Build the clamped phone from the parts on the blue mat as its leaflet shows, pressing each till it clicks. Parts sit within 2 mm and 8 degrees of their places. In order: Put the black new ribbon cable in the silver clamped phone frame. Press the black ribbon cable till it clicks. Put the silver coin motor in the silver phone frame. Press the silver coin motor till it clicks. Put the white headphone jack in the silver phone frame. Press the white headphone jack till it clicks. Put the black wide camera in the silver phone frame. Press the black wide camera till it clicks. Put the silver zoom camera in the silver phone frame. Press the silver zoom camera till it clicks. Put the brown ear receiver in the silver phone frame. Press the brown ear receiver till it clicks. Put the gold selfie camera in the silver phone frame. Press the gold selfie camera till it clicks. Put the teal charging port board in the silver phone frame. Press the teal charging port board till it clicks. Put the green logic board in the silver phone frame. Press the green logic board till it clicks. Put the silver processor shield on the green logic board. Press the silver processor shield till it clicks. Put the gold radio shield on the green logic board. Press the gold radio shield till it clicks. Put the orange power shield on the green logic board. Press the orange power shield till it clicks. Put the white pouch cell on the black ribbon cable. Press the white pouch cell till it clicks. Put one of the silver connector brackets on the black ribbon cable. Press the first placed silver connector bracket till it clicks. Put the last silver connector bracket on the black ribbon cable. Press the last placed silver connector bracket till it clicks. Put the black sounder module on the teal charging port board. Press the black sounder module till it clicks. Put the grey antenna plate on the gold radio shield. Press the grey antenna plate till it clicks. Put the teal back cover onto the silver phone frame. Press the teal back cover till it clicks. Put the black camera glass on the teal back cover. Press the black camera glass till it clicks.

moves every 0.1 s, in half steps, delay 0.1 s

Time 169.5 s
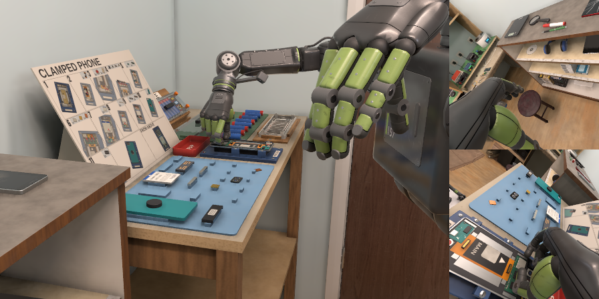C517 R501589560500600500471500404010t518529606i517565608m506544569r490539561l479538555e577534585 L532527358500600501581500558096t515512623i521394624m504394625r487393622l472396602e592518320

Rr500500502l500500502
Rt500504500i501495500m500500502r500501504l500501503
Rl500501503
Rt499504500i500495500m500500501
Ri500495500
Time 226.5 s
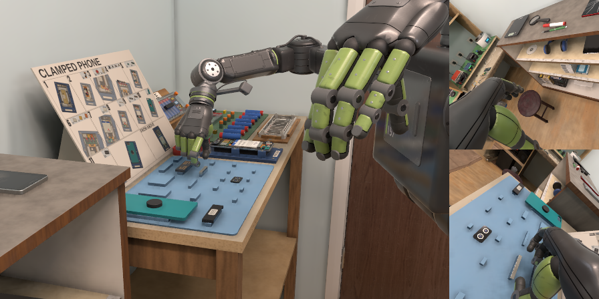C517 R488590518500600500474500403030t516516607i516578607m506544574r490540566l479539560e555533578 L532527358500600501581500558096t515512623i521394624m504394625r487393622l472396602e591518320

R504518500
R503512501
R503508501
hold
R500500500
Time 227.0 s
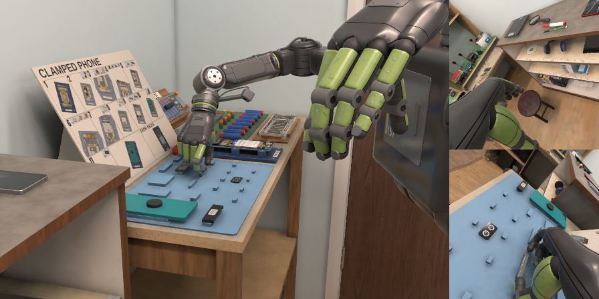C517 R489594519500600500474500403030t516516607i516578607m506544574r490540566l479539560e556534578 L532527358500600501581500558096t515512623i521394624m504394625r487393622l472396602e591518320

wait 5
R503500501
hold
hold
R500498500
hold
Rt501505499i501495500
R498498501
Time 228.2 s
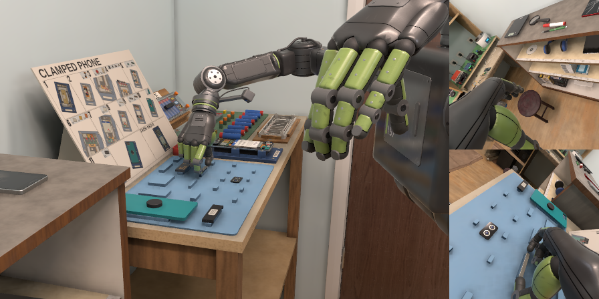C517 R489594519500600500474500403030t516516607i516578607m506544574r490540566l479539560e556534578 L532527358500600501581500558096t515512623i521394624m504394625r487393622l472396602e591518320

R497498499
Rt500500501i499500500
Rt500502500i500497499m500500499r500500498l500500499
Rm500500497r500500497l501500497
Rt500503499i501496499
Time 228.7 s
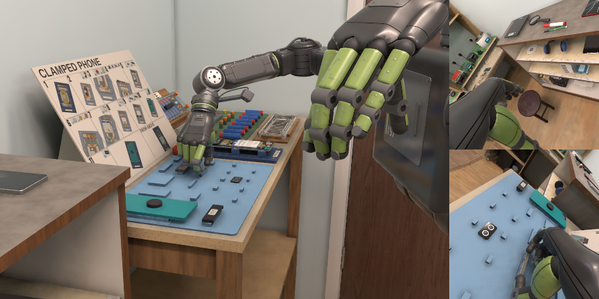C517 R489594519500600500474500403025t516519607i516575607m506544574r490540565l478539559e556534578 L532527358500600501581500558096t515512623i521394624m504394625r487393622l472396602e591518320

Rm500500497r500500497l501500497
R501488502m500500497r500500497
R501470502m500500497r500500497l500500498
R505454511m500500497l500501498
R513444531
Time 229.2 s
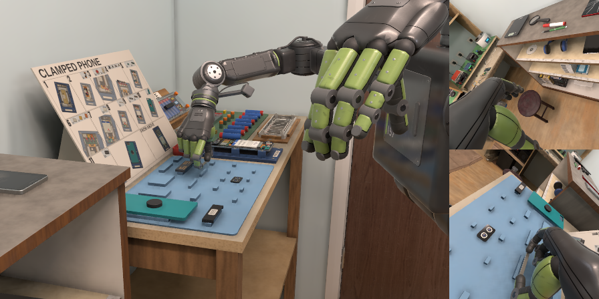C517 R489590519500600500474500403025t516519607i517574607m506544569r490540561l479539555e556533578 L532527358500600501581500558096t515512623i521394624m504394625r487393622l472396602e591518320

R526450561m500500498r500501498l500501499
R539472590
R544490607
R545498611
R542500604
